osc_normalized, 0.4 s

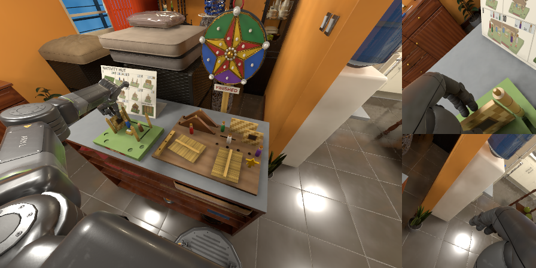R 382 -396 462, 0 0 -100, 98 -17 0, 96, tips 15 -12 123, 21 106 124, 4 106 125, -13 107 122, -28 104 102. L 477 701 115, 0 -2 -100, -8 -100 2, 22, tips 15 -27 125, 24 -64 125, 6 -65 125, -10 -42 58, -22 -40 53. Base. Head 20 46. Camera 73 28 608, 64 24 -73, 34 -94 0

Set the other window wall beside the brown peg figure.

[0.000, 0.000, 0.000, 0.000, 0.000, 0.000, -1.00, 0.000, 0.000, 0.000, 0.000, 0.000, 0.000, 0.000, 0.000, 0.000, 0.000, 0.000, 0.000, 0.000, 0.000, 0.000, -0.001, -0.002, 0.018, 0.000, 0.000, 0.000, 0.46, -0.001, -0.004, -0.006, 0.000, 0.000, 0.000, 0.000, 0.000, 0.000, 0.001, 0.004, 0.026, -0.005, -0.002, 0.006, 0.000, 0.000, 0.000, 0.000, 0.000]
